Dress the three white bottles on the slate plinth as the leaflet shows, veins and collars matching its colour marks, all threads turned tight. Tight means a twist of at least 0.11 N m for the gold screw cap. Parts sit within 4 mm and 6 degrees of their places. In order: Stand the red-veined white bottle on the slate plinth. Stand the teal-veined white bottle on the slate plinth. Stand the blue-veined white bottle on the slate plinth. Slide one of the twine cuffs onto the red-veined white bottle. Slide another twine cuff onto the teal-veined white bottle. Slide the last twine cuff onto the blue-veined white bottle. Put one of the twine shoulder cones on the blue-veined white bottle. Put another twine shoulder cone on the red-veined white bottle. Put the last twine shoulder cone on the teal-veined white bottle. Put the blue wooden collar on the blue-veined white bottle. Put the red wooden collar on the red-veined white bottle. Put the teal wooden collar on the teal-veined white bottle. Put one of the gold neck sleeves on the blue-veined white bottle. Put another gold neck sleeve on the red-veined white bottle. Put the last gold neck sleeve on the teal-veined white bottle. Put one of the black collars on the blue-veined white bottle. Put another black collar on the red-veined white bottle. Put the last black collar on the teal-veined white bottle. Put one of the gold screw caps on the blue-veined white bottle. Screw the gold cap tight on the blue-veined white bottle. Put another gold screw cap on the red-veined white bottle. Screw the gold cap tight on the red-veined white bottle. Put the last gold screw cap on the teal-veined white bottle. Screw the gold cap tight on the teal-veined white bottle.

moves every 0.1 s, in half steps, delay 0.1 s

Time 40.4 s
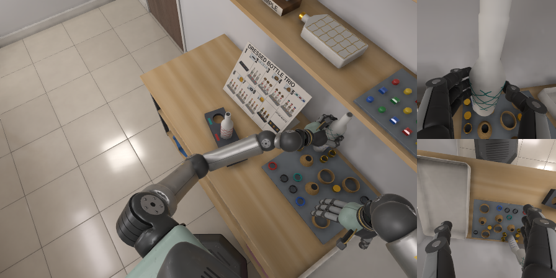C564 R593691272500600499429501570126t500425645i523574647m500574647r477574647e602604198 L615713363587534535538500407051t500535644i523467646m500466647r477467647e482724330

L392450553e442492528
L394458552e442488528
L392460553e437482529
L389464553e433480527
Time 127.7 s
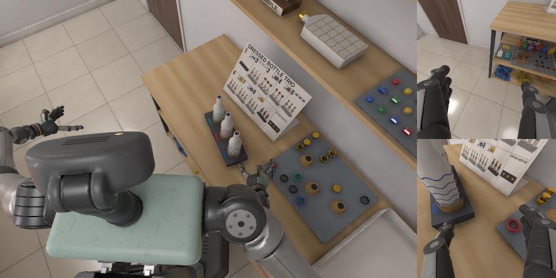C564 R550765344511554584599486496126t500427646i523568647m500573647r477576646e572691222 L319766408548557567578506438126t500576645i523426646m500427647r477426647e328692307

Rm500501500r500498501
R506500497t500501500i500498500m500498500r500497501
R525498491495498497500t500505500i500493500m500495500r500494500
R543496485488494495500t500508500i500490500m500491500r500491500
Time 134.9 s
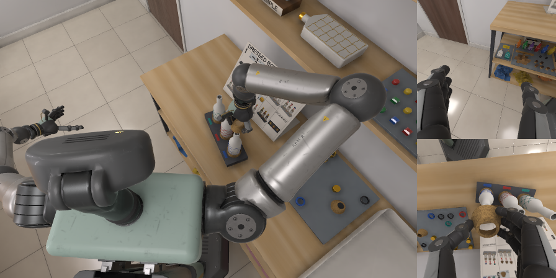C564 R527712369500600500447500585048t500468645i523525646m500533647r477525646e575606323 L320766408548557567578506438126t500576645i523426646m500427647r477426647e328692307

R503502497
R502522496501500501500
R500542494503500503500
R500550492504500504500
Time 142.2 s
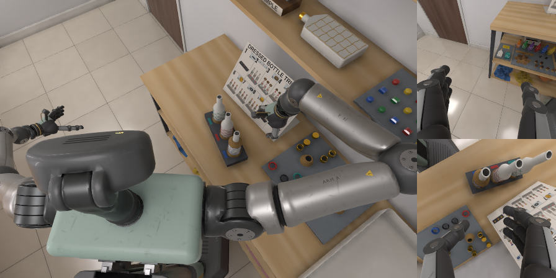C564 R553708365484597519488479597063t500459645i523539647m500539647r477539646e597617287 L320766408548557567578506438126t500576645i523426646m500427647r477426647e328692307

R492496491506510522500e518548463
R482498495506508522500e517554468
R473498497504506523500e515562478
R465498499506504524500e512562481
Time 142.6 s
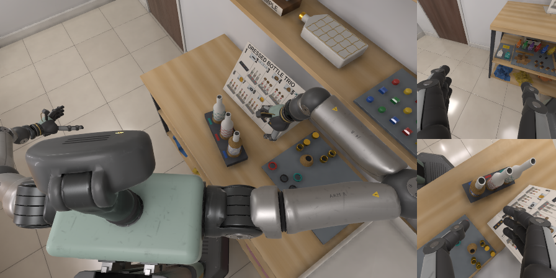C564 R551707364471592525500474596063t500459645i523539647m500539647r477539646e602629279 L320766408548557567578506438126t500576645i523426646m500427647r477426647e328692307

R453496504507502526500e509564489
R443492505507498526500e507568499
R436490506504494526500
R426486510506490524500
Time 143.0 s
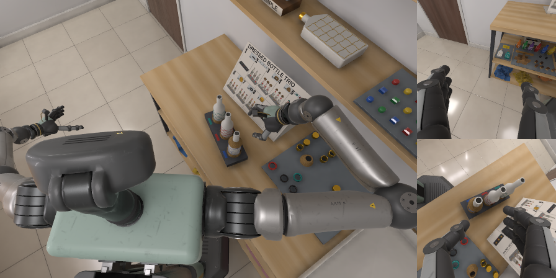C564 R540706366455584529506470595063t500459645i523539647m500539647r477539646e604643276 L320766408548557567578506438126t500576645i523426646m500427647r477426647e328692307

R420484510506486524500e495572531
R412476509506484524500e492564542
R405470507507482523500e487562552
R401466503507478520500e482554564
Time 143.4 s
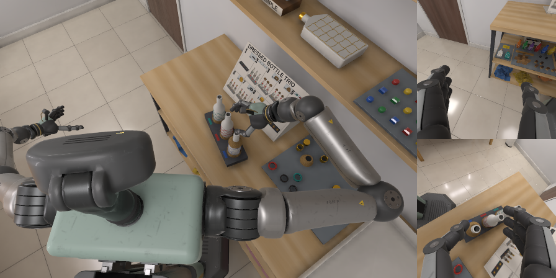C564 R522702368437573527502467595063t500459645i523539647m500539647r477539646e603658283 L320766408548557567578506438126t500576645i523426646m500427647r477426647e328692307

R402464499508476517500e479540570
R398460494508474515500e476532575
R399458489508472512500e471522582
R402456483508470509500e468512582
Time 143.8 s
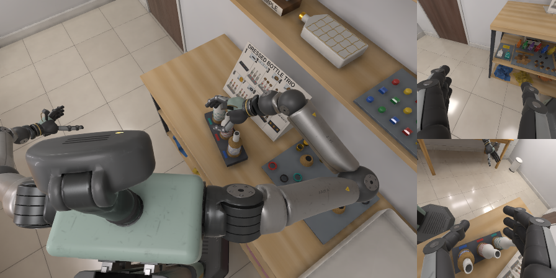C564 R499694368424563518490462592063t500459645i523539647m500539647r477539646e598667298 L320766408548557567578506438126t500576645i523426646m500427647r477426647e328692307

R402456475508468506500e464502586
R407460468510468502500e461490586
R413464462510468499500e458480583
R419468457510468496500e456470580
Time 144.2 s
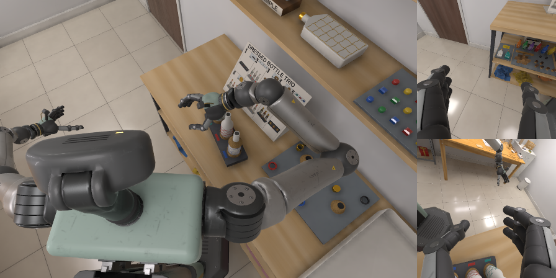C564 R478685363420559503470456585063t500459645i523539647m500539647r477539646e591668316 L320766408548557567578506438126t500576645i523426646m500427647r477426647e328692307

R429472453509468492500e452462578
R435478451509468489500e449450575
R443486451511470488500e451444565
R453492451511472485500e450442558
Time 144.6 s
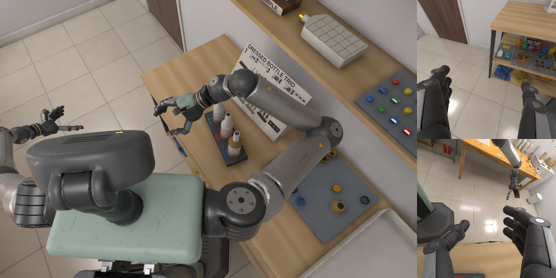C564 R461680353425564488448453571063t500459645i523539647m500539647r477539646e580659333 L319766408548557567578506438126t500576645i523426646m500427647r477426647e328692307

R462496451511474482500e449438554
R471502456512476481500e449434542
R478508458513476478500e448428538
R485510462513478478500e443428529
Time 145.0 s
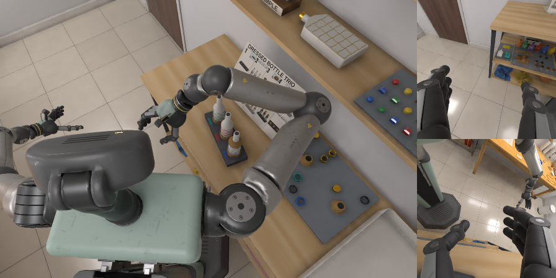C564 R452680343437575480429455555063t500459645i523539647m500539647r477539646e569646343 L319766408548557567578506438126t500576645i523426646m500427647r477426647e328692306

R490514468513482478500e446426521
R497516473513484475500e447430518
R503516476513486475500e448428511
R508518479513488475500e449432506
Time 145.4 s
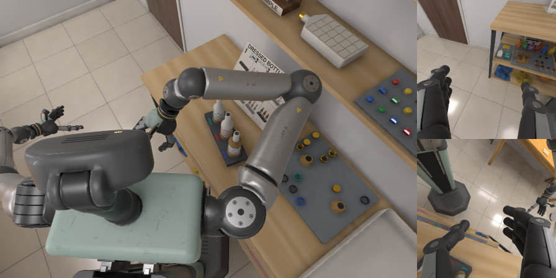C564 R450683336455587480415465539063t500459645i523539647m500539647r477539646e558630349 L319766408548557567578506438126t500576645i523426646m500427647r477426647e328692307

R514516485513490478500e455440500
R516516491513490478500e455442497
R519516494511492479500e456446493
R519514497511494479500e459450491
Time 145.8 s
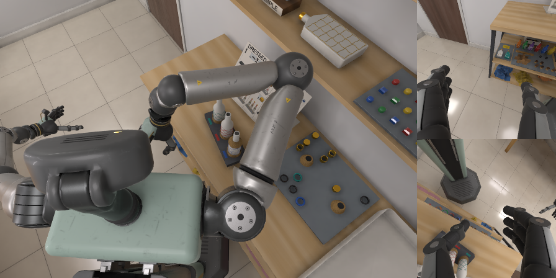C564 R452687334472595486407477529063t500459645i523539647m500539647r477539646e548616349 L319766408548557567578506438126t500576645i523426646m500427647r477426647e328692307

R520510498510496481500e461456489
R518508500509496484500e464460489
R518508502509496484500e465464491
R518506502509498486500e469468490
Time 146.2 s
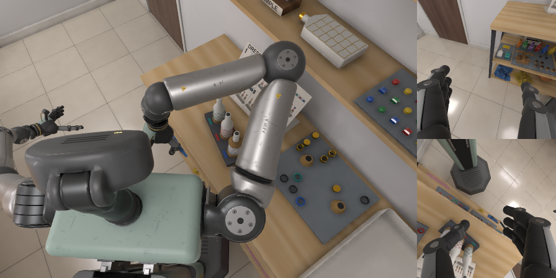C564 R456690334487599492404489524063t500459645i523539647m500539647r477539646e540606346 L319766408548557567578506438126t500576645i523426646m500427647r477426647e328692306

R517504501506500489500e477474489
R515504502506498489500e476478492
R513504502506498492500e481482493
R511500501503500495500e486486494
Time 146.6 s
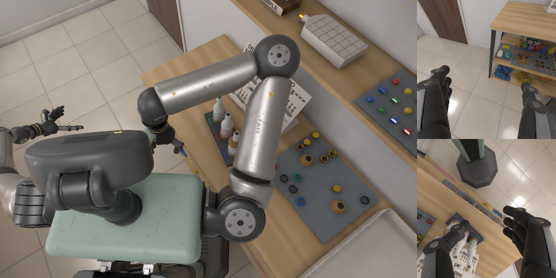C564 R460692335497600498403497522063t500459645i523539647m500539647r477539646e535599344 L319766408548557567578506438126t500576645i523426646m500427647r477426647e328692307

R508500500502500496500
hold
R503500497501500499500
hold
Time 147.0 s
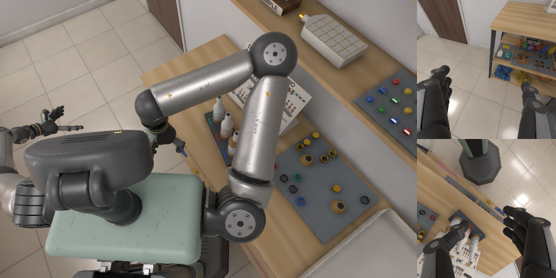C564 R461692336500600500402500522063t500459645i523539647m500539647r477539646e533597343 L319766408548557567578506438126t500576645i523426646m500427647r477426647e328692307

hold
R506500497i500501500r500501500
R523514501t500496500i500504500m500504500r500504500
R541532509500502500500
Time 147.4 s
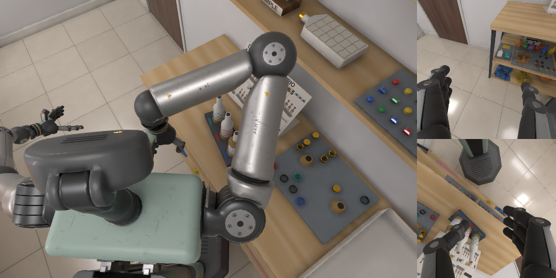C564 R461693336500600500402500522063t500459645i523539647m500539647r477539646e533597343 L319766408548557567578506438126t500576645i523426646m500427647r477426647e328692307

R555558526
R567578542501502501500i500502500
R575584545501502501500e557558510
R584584540500504500500e564556502
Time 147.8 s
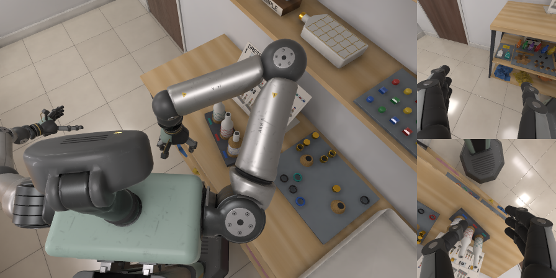C564 R472705342500600500403500523069t500456645i523542647m500543647r477542646e542606346 L319766408548557567578506438126t500576645i523426646m500427647r477426647e328692307

R592578531e571554493
R601572520e580554482
R607564509503502500500e587550468
R610558501e590546454
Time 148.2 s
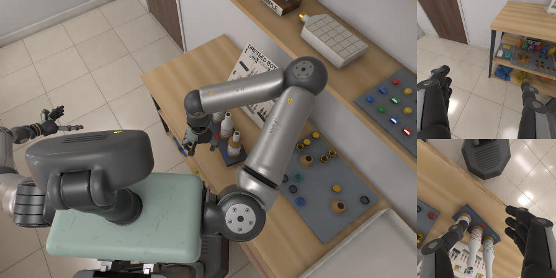C564 R492722350500600499403500525070t500455645i523543647m500543647r477542646e559618344 L319766408548557567578506438126t500576645i523426646m500427647r477426647e328692306

R614550492e588542440
R616546485e598554423
R616538480501502499500e596562409
R619536474e585554397
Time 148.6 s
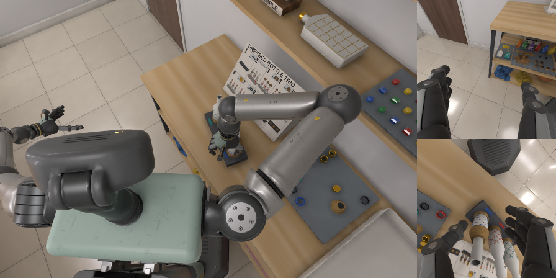C564 R517734350499600500403499525070t500455645i523543647m500543647r477542646e581629330 L319766408548557567578506438126t500576645i523426646m500427647r477426647e328692307

R619532469
R618530464e564554376
R621526462501502499500e552554366
R618524459e537548368
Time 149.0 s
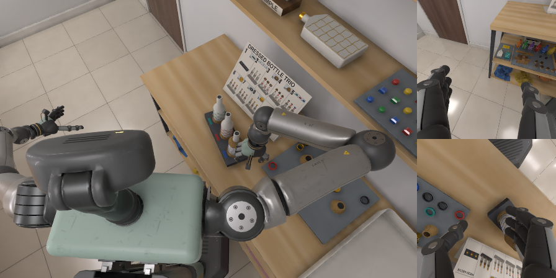C564 R543742344499600500404499526070t500455645i523543647m500543647r477542646e598641304 L320766408548557567578506438126t500576645i523426646m500427647r477426647e328691307

R619522456e521548371
R616518456e509540384
R615518454500502497500e502526397
R613518450e495508408
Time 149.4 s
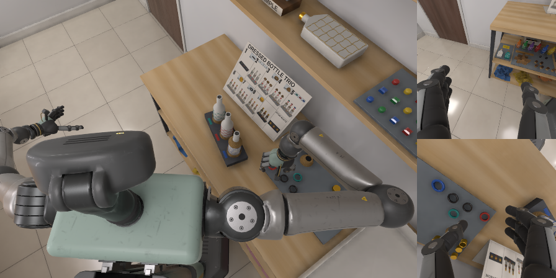C564 R569746335499600500404499527070t500455645i523543647m500543647r477542646e604652274 L320766408548557567578506438126t500576645i523426646m500427647r477426647e328692307

R613516447e489506419
R615514446e488498430
R616516444e489488446
R612518443e490490458
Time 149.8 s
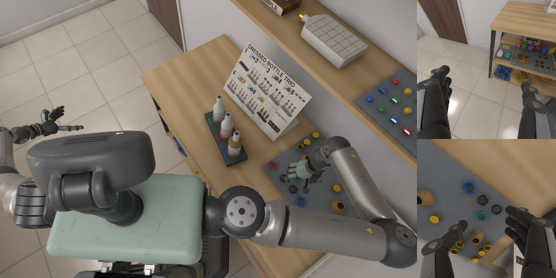C564 R594750324499600500404499528070t500455645i523543647m500543647r477542646e602653255 L320766408548557567578506438126t500576645i523426646m500427647r477426647e328692307

R614518438500502497500e491496465
R610520440e493500477
R608528438499502499500e495504488
R603536438e501504504
